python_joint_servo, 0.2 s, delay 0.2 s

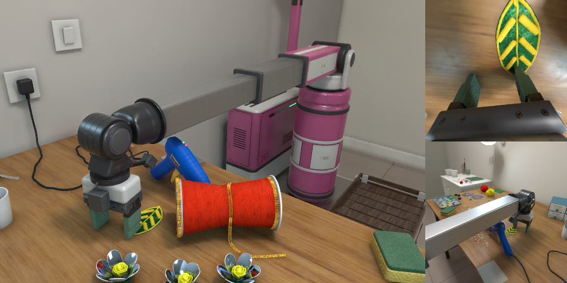R joints 87 91 276 352 0 -92 -13, 4 -1167 15, 1 0 -100, 96 28 1, 63. Camera 490 -1487 437, -57 72 -41, 78 63 2
arm.servo_j([1.517, 1.597, 0.276, 0.352, 0.007, -1.598, -0.225])
arm.gripper.move(0.063)

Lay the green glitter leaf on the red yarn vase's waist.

arm.servo_j([1.516, 1.595, 0.294, 0.369, 0.001, -1.595, -0.223])
